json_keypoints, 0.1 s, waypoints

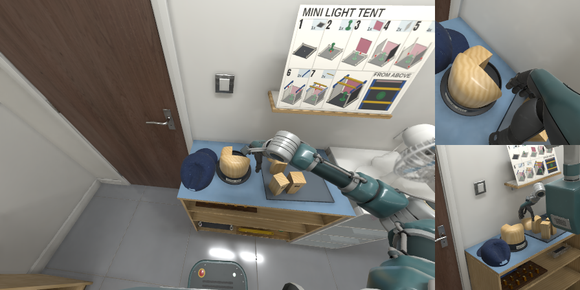R 500 -141 194, -5 2 -100, 99 15 -5, 81, tips 15 -1 124, 21 95 126, 4 95 126, -12 95 122, -27 94 107. Base. Camera 132 -1 708, 66 3 -75, 4 -100 0
{"arm": {"points": [506.5, -143.5, 313.8, 450.5, -149.1, 196.4, 550.5, -133.9, 191.6], "thumb": [14.9, -1.1, 124.4], "index": [21.3, 95.3, 125.7], "middle": [4.3, 95.0, 125.7], "ring": [-12.5, 95.1, 121.7], "little": [-27.1, 93.8, 107.4]}, "base": [0.0, 0.0, 0.000]}

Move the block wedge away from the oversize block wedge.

{"arm": {"points": [463.3, -181.6, 290.3, 426.6, -229.5, 174.8, 522.2, -195.3, 174.9], "thumb": [15.0, -1.5, 124.4], "index": [21.4, 95.2, 125.7], "middle": [4.4, 95.2, 125.7], "ring": [-12.5, 95.3, 121.7], "little": [-27.6, 96.2, 106.4]}, "base": [-0.1, 0.1, 0.000]}
